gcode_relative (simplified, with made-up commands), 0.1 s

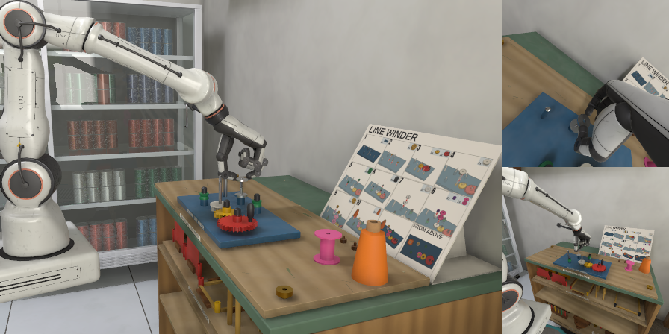R 569 -150 102, 0 0 -100, 98 -19 0, 14, tips 24 42 155, 25 91 156, 9 62 93, -14 59 83, -31 58 75. Base. Camera -91 -1173 389, 55 81 -20, 83 -56 2

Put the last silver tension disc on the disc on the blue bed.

G91 G1 X-0.2 Y-0.1 Z-2.2 A0.0 B0.0 C0.0 S0.0
